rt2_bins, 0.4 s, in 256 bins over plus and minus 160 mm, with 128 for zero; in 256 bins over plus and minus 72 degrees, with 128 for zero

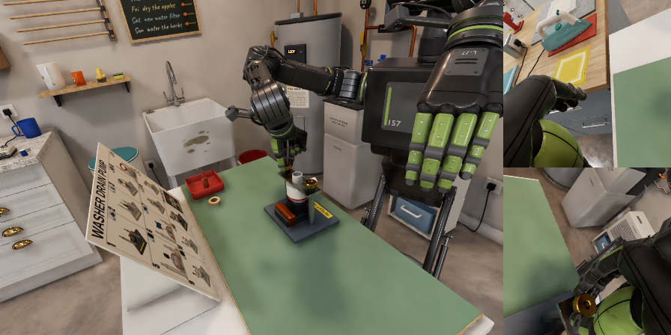R 419 -222 154, 1 1 -100, -96 -28 -1, 17, tips 15 29 124, 24 59 125, 6 63 126, -10 40 64, -21 39 57. L 527 94 304, 0 0 -100, -100 0 0, 96, tips 15 12 123, 21 -106 124, 4 -106 125, -13 -107 122, -28 -104 102. Base. Camera 911 131 496, -62 -61 -49, -64 76 -12

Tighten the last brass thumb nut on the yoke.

0 127 128 129 129 128 70 250 128 128 128 128 127 127 128 127 127 128 128 125 128 128 126 128 128 128 128 128 128 0 128 128 128 128 128 128 128 128 128 128 128 128 128 128 128 128 128 128
